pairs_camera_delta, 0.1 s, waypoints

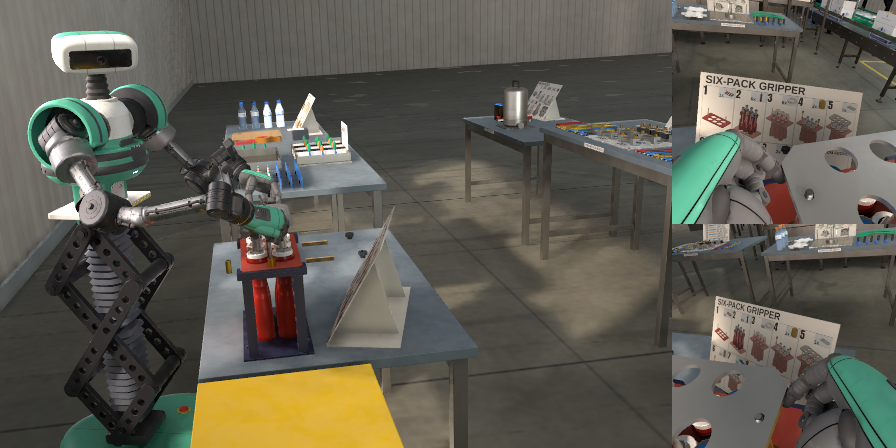R -162 24 1651, -6 51 86, 99 -9 12, 32, tips 15 14 124, 15 79 125, 7 43 74, -10 40 67, -21 39 60. L -199 -46 1914, 13 88 -46, -99 9 -12, 32, tips 15 -14 124, 14 -79 125, 6 -43 74, -10 -40 66, -21 -39 60. Base. Camera 799, -5 -96 -28

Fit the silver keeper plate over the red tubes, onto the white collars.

R: position x=-1 y=+0 z=+3 rotation rx=-0.1 ry=+0.0 rz=+0.0 grip=+1 thumb thumb_x=+1 thumb_y=+0 thumb_z=+0 index index_x=+0 index_y=+0 index_z=+0 middle middle_x=+0 middle_y=+0 middle_z=+0 ring ring_x=+0 ring_y=+0 ring_z=-1 little little_x=-1 little_y=+1 little_z=-1 | L: position x=-1 y=-1 z=+3 rotation rx=+0.1 ry=+0.2 rz=+0.1 thumb thumb_x=+1 thumb_y=+0 thumb_z=+0 index index_x=+1 index_y=+0 index_z=+0 middle middle_x=+0 middle_y=-1 middle_z=+0 ring ring_x=+0 ring_y=+1 ring_z=+0 little little_x=+0 little_y=+0 little_z=+0 | base forward=+0 left=+0 turn_left=+0.0
